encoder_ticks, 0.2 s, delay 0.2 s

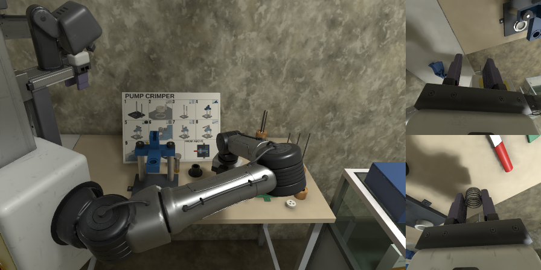R joints 106 46 -123 98 98 -67 47, 543 -287 75, 1 0 -100, 0 -100 0, 31. L joints 142 45 -109 115 130 -94 64, 385 199 399, 0 0 -100, 0 -100 0, 42. Torso joints 254. Base. Camera -232 -535 763, 78 35 -52, 44 -90 6
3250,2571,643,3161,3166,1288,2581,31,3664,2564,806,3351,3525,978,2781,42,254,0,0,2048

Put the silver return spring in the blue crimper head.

3331,2528,673,3294,3201,1245,2738,0,3664,2565,805,3353,3525,979,2781,42,255,0,0,2048
